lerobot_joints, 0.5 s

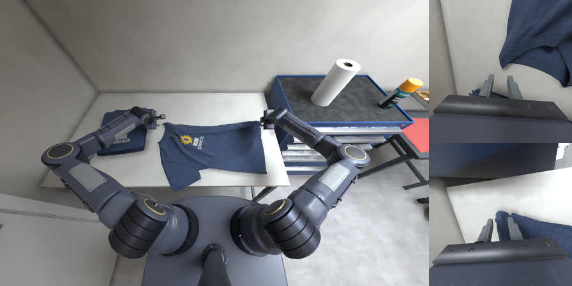R joints 52 76 68 84 -112 53 -50, 652 -312 886, 55 0 -84, -84 0 -55, 33. L joints -126 -69 -118 81 -101 45 -58, 648 363 890, 54 0 -84, -84 0 -54, 30. Torso joints 587. Base. Head 0 57. Camera 43 0 1587, 54 0 -84, 0 -100 0
{"right_j1.pos": 51.8, "right_j2.pos": 76.3, "right_j3.pos": 68.5, "right_j4.pos": 83.9, "right_j5.pos": -112.4, "right_j6.pos": 53.0, "right_j7.pos": -50.1, "right_grip.pos": 30, "left_j1.pos": -126.4, "left_j2.pos": -69.5, "left_j3.pos": -118.0, "left_j4.pos": 80.8, "left_j5.pos": -100.5, "left_j6.pos": 45.0, "left_j7.pos": -58.0, "left_grip.pos": 27, "t1.pos": 586.6, "forward.pos": 0.0, "left.pos": 0.0, "turn_left.pos": 0.0, "pan.pos": 0.0, "tilt.pos": 57.3}

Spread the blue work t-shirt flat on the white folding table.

{"right_j1.pos": 54.7, "right_j2.pos": 71.9, "right_j3.pos": 70.7, "right_j4.pos": 91.9, "right_j5.pos": -108.1, "right_j6.pos": 59.0, "right_j7.pos": -48.2, "right_grip.pos": 35, "left_j1.pos": -121.1, "left_j2.pos": -60.9, "left_j3.pos": -112.3, "left_j4.pos": 91.7, "left_j5.pos": -92.8, "left_j6.pos": 54.6, "left_j7.pos": -57.5, "left_grip.pos": 31, "t1.pos": 588.0, "forward.pos": 0.0, "left.pos": 0.0, "turn_left.pos": 0.0, "pan.pos": 0.0, "tilt.pos": 57.2}
